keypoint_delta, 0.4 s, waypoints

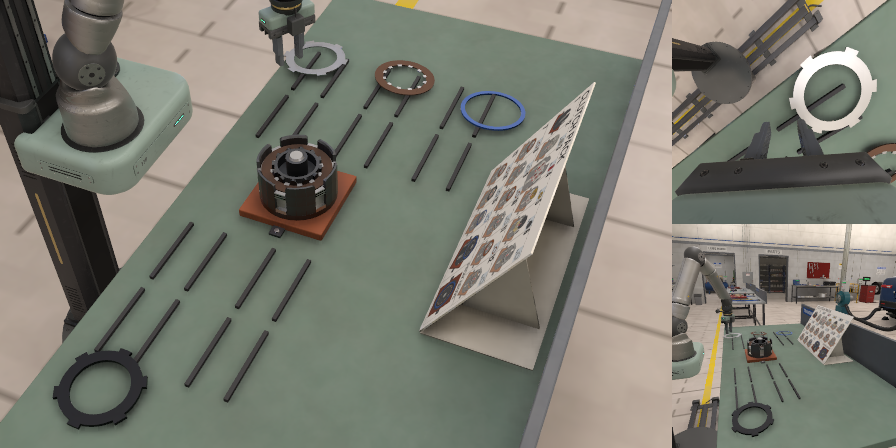R -117 1111 1557, -1 100 -1, 82 1 57, 38. Base. Camera 1178, -1 73 69, 100 1 0

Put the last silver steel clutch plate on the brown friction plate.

R501508531503500501500499505
